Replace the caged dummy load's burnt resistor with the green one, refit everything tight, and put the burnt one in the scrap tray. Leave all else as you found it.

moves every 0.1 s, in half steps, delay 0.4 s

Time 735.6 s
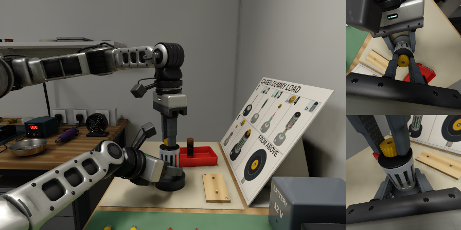C513 R498570393560542568575500434051e438544288 L496552391500600500470500595026e442499440

L500502500500524500500
hold
hold
hold
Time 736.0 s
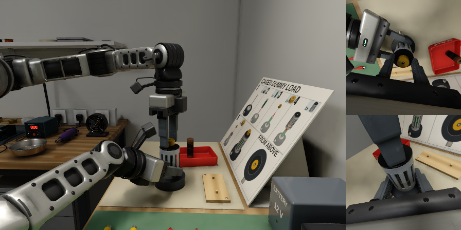C513 R498570393560542568575500434051e438544288 L496552391500600500550500587039e443500440

L502500501500450500500
L502500501500400500500
L500498500500384500500
L500500500500384500500
L500500500500384500500
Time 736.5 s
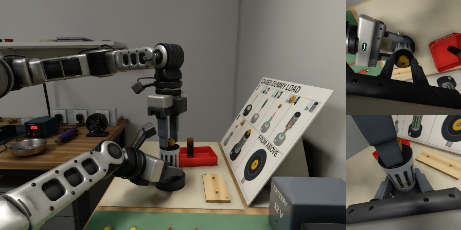C513 R498570393560542568575500434051e438544288 L496552391500600500554500584037e443501440

L500500500500384500500e498488499
L500500500500384500500
L502500501500384500500
L500500500500382500500
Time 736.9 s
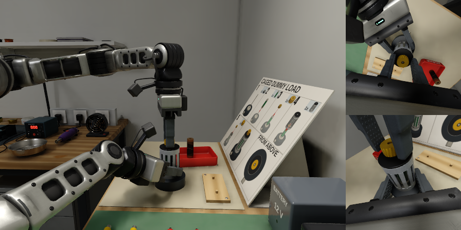C513 R498570393560542568575500434051e438544288 L496552391500600500475500597037e443500440

L500500500500382500500
L500500500500384500500
L500500500500384500500
L500500500500384500500
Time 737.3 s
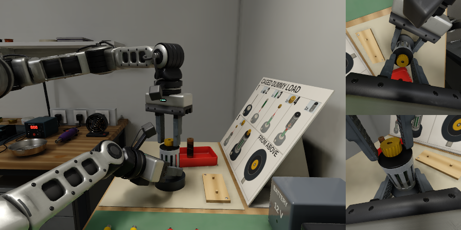C513 R498570393560542568575500434051e438544288 L496552391500600500409500542037e442498440

L502500501500384500500
L502500501501384498500
L501500498501384498500
L500502500500382500500
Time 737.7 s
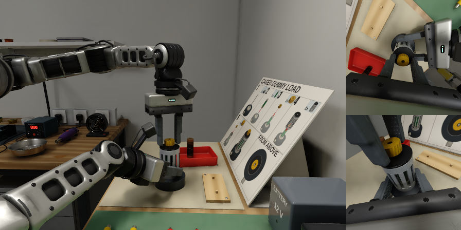C513 R498570393560542568575500434051e438544288 L496552391500600500411500455037e442497439

L500502500500382500500e497488497
L500500500500384500500
L501498498500384500500
L500500500500384500500
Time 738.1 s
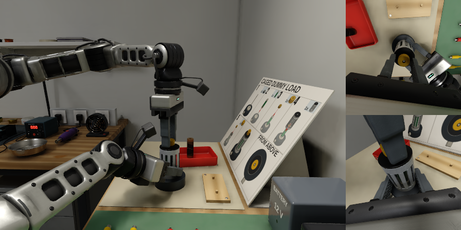C513 R498570393560542568575500434051e438544288 L496552391500600500478500402037e442496439

L500500500500384500500
L500500500498384499500
L500500500500384500500
L500500500500382500500
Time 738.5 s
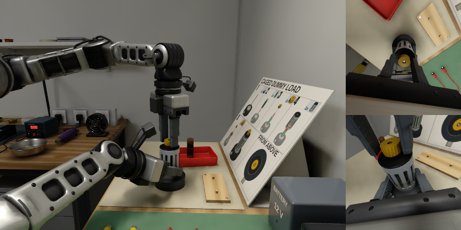C513 R498570393560542568575500434051e438544288 L496552391500600500563500422037e441494439

L500502500500392500463
L500500500500434500500
L498500499499476502500
hold
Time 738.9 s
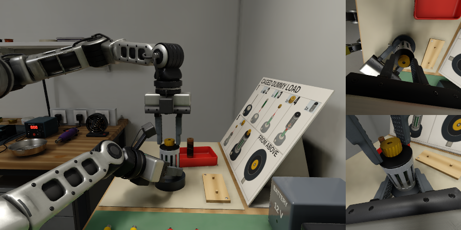C513 R498570393560542568575500434051e438544288 L496552391500600500600500500037e441492438

L498500499500510500500
L498500499500552500500
L498500499500594500500
L498500499500614500500
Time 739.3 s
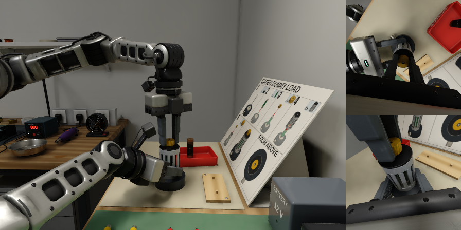C513 R498570393560542568575500434051e438544288 L496552392500600500586500550025e441491438

L498500499500618500500
L498500499502620501500
L498500499502620501500
L496500499502620501500e499502502
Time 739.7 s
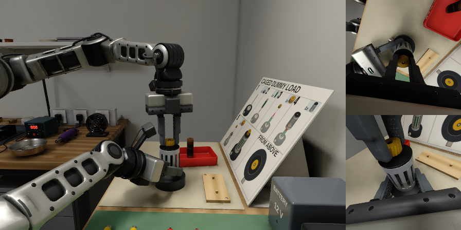C513 R498570393560542568575500434051e438544288 L496552392501600500599500516025e441492438

L496502500502620501500
L496502500501620503500
L496502500501618503500
L496502500502618501500
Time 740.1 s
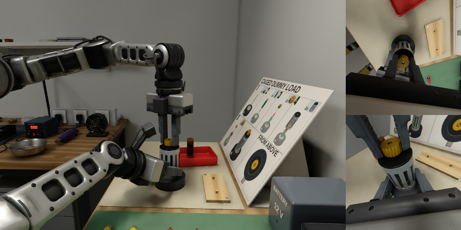C513 R498570393560542568575500434051e438544288 L496552391501600500575500434025e442494439

L495502502502620501500
L497502503502620501500
L497502503502618501500
L497502503502618501500
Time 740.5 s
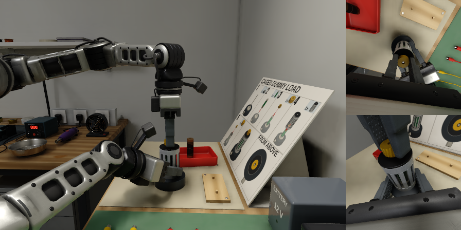C513 R498570393560542568575500434051e438544288 L496552391501600500495500400025e442495439

L497502503502620501500
L499502504502620501500
L499502504502618501500
L499502504503618499500
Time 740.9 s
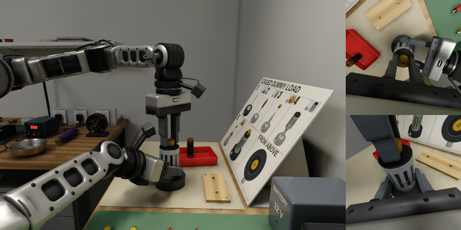C513 R498570393560542568575500434051e438544288 L496552391500600499419500441025e442497440

L499502504501620498500
L499502504500620500500
L500502504500618500500
L501502503500618500500
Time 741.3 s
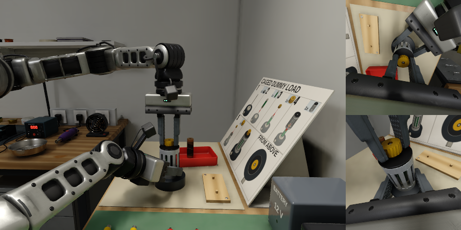C513 R498570393560542568575500434051e438544288 L496552391500600500403500526025e442499439

L499502502500618500500
L499502502500618500500
L499502502500608500514
L499502502500568500512
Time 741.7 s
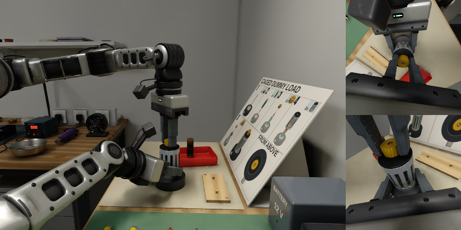C513 R498570393560542568575500434051e438544288 L496552391500600500460500592025e443500440

L502500501
hold
hold
hold
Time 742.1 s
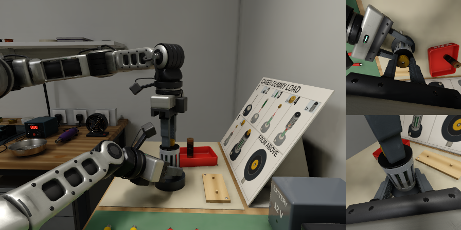C513 R498570393560542568575500434051e438544288 L496553391500600500544500590040e443501440

L500500500500450500500
L500500500500402500500e497488501
L500500500500386500500
L500500500500384500500
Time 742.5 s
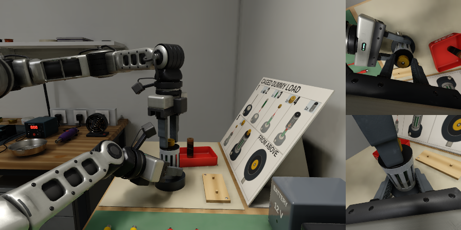C513 R498570393560542568575500434051e438544288 L496553392500600500553500585037e443501440

L501500498500382500500
L500500500500382500500
L500500500500384500500
L502500501500384500500
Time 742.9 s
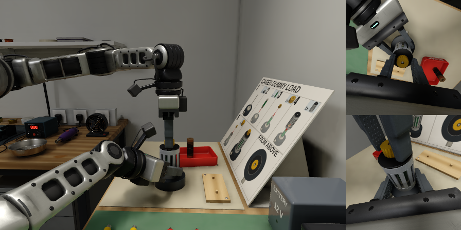C513 R498570393560542568575500434051e438544288 L496552392500600500486500599037e442499440

L502500501500384500500
L500500500500384500500
L500500500501384498500
L500502500501384498500
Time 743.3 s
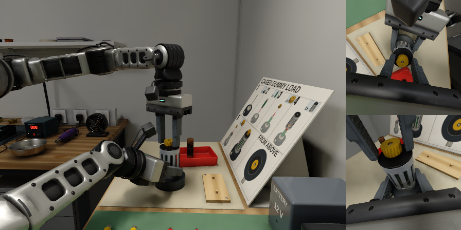C513 R498570393560542568575500434051e438544288 L496552391500600500414500551037e442499440

L500502500500382500500
L500500500498382499500
L501500498498384499500
L500500500500384500500e497484497
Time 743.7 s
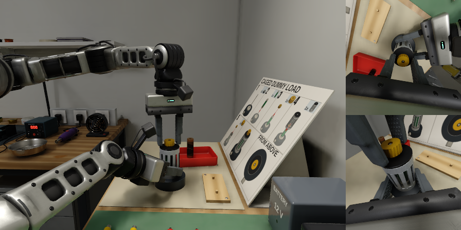C513 R498570393560542568575500434051e438544288 L496552392500600501406500466037e442498440

L500500500500384500500
L500500500500384500500
L500500500500384500500
L500500500500384500500
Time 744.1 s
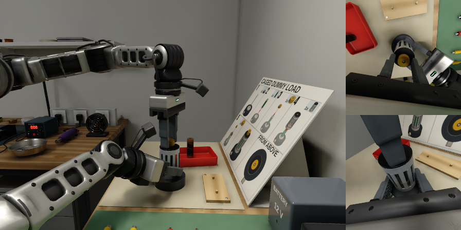C513 R498570393560542568575500434051e438544288 L496553391500600500468500405037e442497440

L500500500499384502500
L501500498500382500500
L501500498500382500500
L500500500500384500500
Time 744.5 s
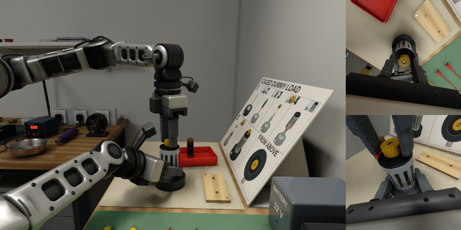C513 R498570393560542568575500434051e438544288 L496552391500600500553500415037e442494439

L500500500500384500500
L500502500500392500463
L502500501500432500500
hold
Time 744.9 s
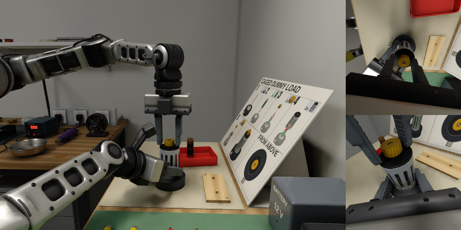C513 R498570393560542568575500434051e438544288 L496552391500600500599500489037e441492438

hold
L498500499500508500500
L498500499500550500500
L498500499500594500500
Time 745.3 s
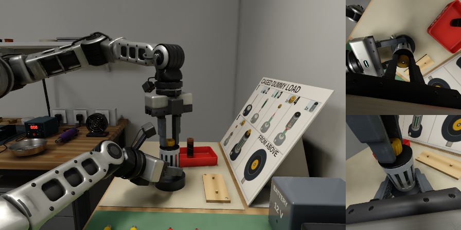C513 R498570393560542568575500434051e438544288 L496553391500600500587500550026e441491437

L498500499500614500500
L498500499500618500500
L498500499500618500500
L497500501500620500500
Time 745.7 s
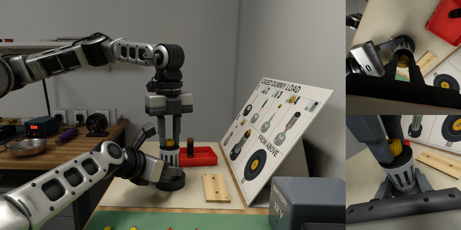C513 R498570393560542568575500434051e438544288 L496553391500600500596500526026e441491438

L497500501500620500500
L497500501502618501500
L497500501502618501500
L497500501502620501500
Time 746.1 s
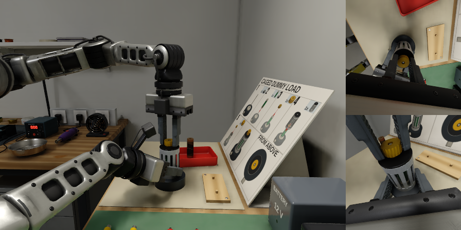C513 R498570393560542568575500434051e438544288 L496553391500600500582500442026e441493439

L497500501502620501500
L497500501502618501500
L497500503502618501500
L497500503502618501500
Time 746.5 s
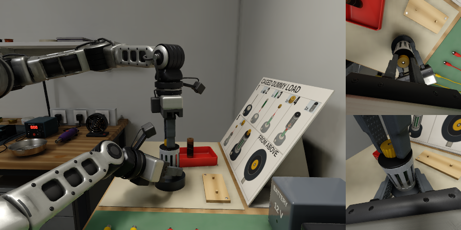C513 R498570393560542568575500434051e438544288 L496553391500600500506500400026e442496439

L497500503502618501500
L497500503502618501500
L499500504502620501500
L499500504500620500500
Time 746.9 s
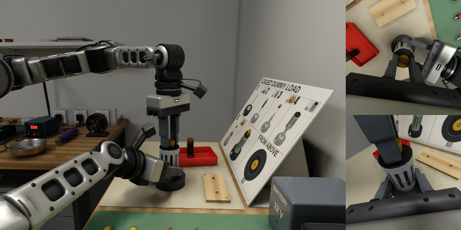C513 R498570393560542568575500434051e438544288 L496553391500600500426500433026e442497440

L499500504500620500500
L497500501500620500500e499498502
L496500499502620501500
L496500499502622501500
